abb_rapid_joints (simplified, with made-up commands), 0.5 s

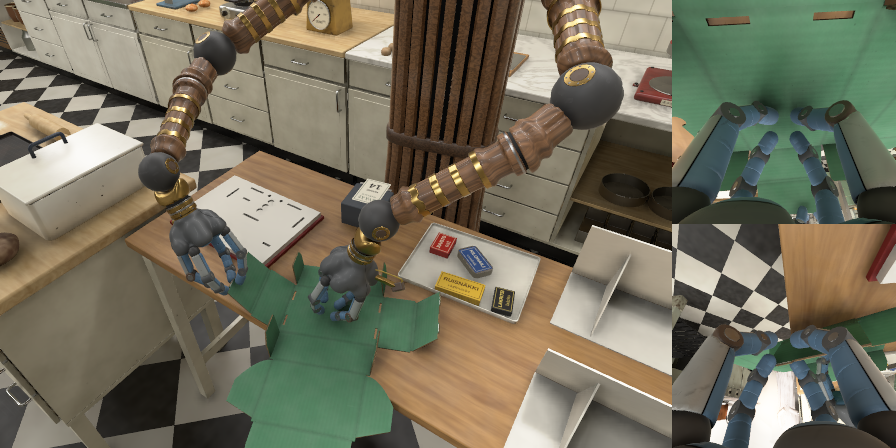R joints 49 64 -92 68 95 -62 -106, 799 -263 101, 12 50 -85, -49 78 39, 32, tips 0 -25 179, 25 0 179, -2 27 180, -26 -4 179. L joints 20 76 -121 79 82 -35 -60, 718 -47 27, 14 -35 -93, 59 78 -21, 31, tips 0 25 178, 24 0 178, 0 -25 179, -25 0 179. Torso joints 518. Base. Camera 1333 276 863, -69 -33 -65, -41 91 -3
T_ROB_R: MoveAbsJ [49.1,63.6,-92.3,67.6,94.6,-62.0,-106.2], v10, fine, tool0;
T_ROB_R: g_MoveTo 32.0;
T_ROB_R: Set_thumb [0.0,-24.9,178.6];
T_ROB_R: Set_index [24.6,0.0,179.1];
T_ROB_R: Set_middle [-1.6,26.6,179.5];
T_ROB_R: Set_ring [-25.7,-3.6,178.9];
T_ROB_L: MoveAbsJ [19.6,76.2,-121.0,78.9,82.2,-35.1,-60.2], v10, fine, tool0;
T_ROB_L: g_MoveTo 30.6;
T_ROB_L: Set_thumb [0.0,25.0,178.4];
T_ROB_L: Set_index [23.8,0.3,177.9];
T_ROB_L: Set_middle [-0.1,-25.1,178.9];
T_ROB_L: Set_ring [-24.8,0.1,178.8];
Set_torso [517.9];
Set_base [0.0,0.0,0.0];

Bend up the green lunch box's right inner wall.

T_ROB_R: MoveAbsJ [44.3,64.2,-90.4,57.5,97.9,-72.2,-130.3], v100, fine, tool0;
T_ROB_R: g_MoveTo 20.3;
T_ROB_R: Set_thumb [0.0,-25.1,178.6];
T_ROB_R: Set_index [24.2,-0.6,179.1];
T_ROB_R: Set_middle [1.6,22.1,178.5];
T_ROB_R: Set_ring [-23.8,0.6,179.0];
T_ROB_L: MoveAbsJ [19.5,75.2,-121.3,77.9,82.3,-34.6,-61.0], v20, fine, tool0;
T_ROB_L: g_MoveTo 39.9;
T_ROB_L: Set_thumb [0.0,33.8,183.0];
T_ROB_L: Set_index [52.7,-1.3,187.9];
T_ROB_L: Set_middle [0.0,-25.8,179.0];
T_ROB_L: Set_ring [-25.3,-0.1,178.9];
